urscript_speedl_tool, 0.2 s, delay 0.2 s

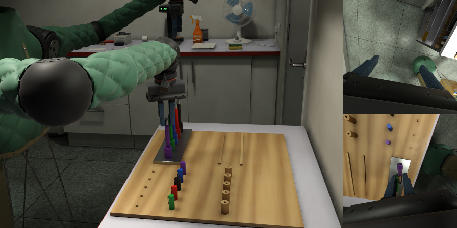R -29 410 1088, 0 100 0, -97 0 -24, 17. L 19 236 1812, 0 100 0, -18 0 -98, 110. Base. Camera 555, -1 34 94, 100 4 0

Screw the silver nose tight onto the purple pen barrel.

speedl(in_tool([-0.005, 0.002, -0.008, 0.00, 0.00, -1.86]), a=5) # right
rq_move(215) # right
speedl(in_tool([0.000, 0.000, 0.000, 0.00, 0.00, 0.00]), a=5) # left
rq_move(0) # left
set_base([0.000, 0.000, 0.00])
